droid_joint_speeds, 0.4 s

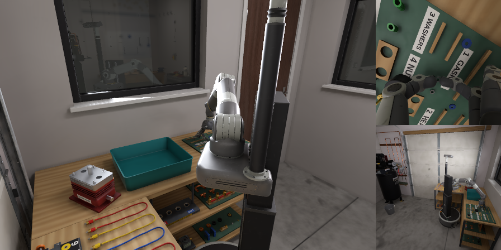R joints 83 66 14 67 -30 57 -64, 244 -668 43, 3 -1 -100, 95 -32 3, 6, tips 0 -16 158, 30 112 168, 0 13 160, -30 100 173. Torso joints 834. Base. Camera 9 858 753, 24 -90 -35, -97 -25 0

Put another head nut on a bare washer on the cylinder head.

[-0.20, -0.45, -0.06, 0.62, 0.15, -0.24, 0.61, 1.00, 0.000, 0.000, 0.000, 0.000, 0.000, 0.000, 0.000, 0.000, 0.000, 0.000, 0.000, 0.000, 0.000, 0.000, 0.000, 0.000]
